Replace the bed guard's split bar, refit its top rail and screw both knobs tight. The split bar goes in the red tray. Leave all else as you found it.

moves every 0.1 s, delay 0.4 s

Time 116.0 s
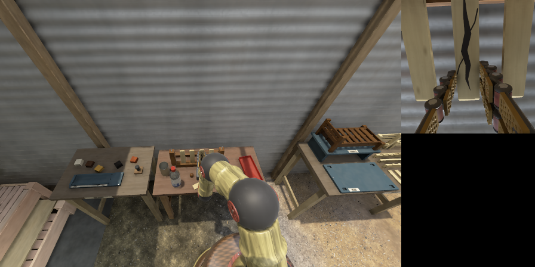C547 R499736412494502600400500494033e511631324

R500499501
R500504501
R501502499
hold
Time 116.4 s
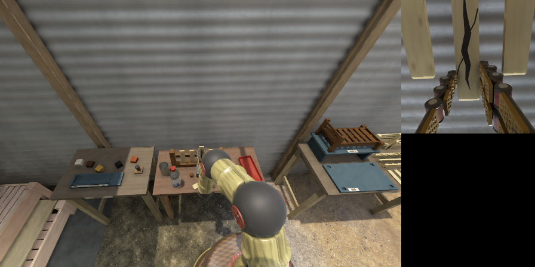C547 R499726414494500600400500494032e511624325

hold
hold
hold
Re497502510
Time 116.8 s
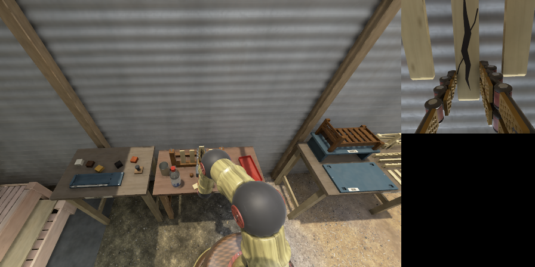C547 R499727414494500600400500494032e511625324

hold
Re492499524
Re490499527
R501498499e488499530
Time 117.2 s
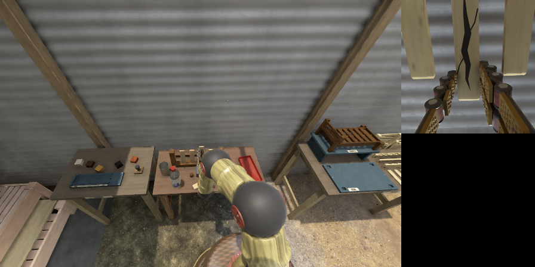C547 R499727414494500600400500494032e511624325

hold
hold
hold
Re488498534
R501498498500499500500
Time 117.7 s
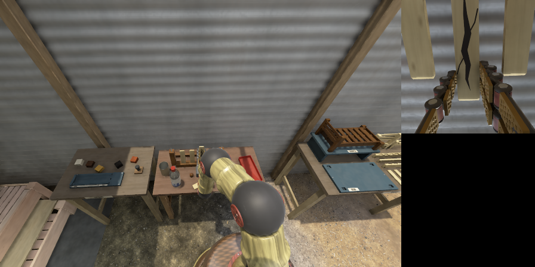C547 R499727414494500600400500494032e511624326

R501497494499498500500
R502496488496496500500
R502493478492491499500
R505491469487488498500
R514492466483489497500
R524494469479493496500
R537498478476499494500
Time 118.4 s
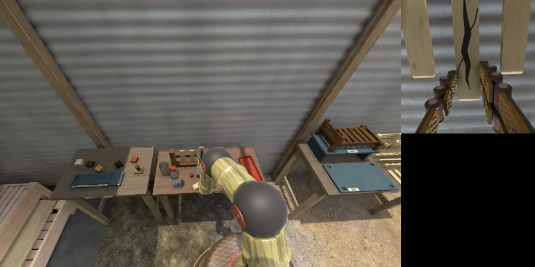C547 R499727411491503600400500491032e512622325

R548501485473505493500
R555504490471508493500
R557504491470509493500
R558505494470509494500
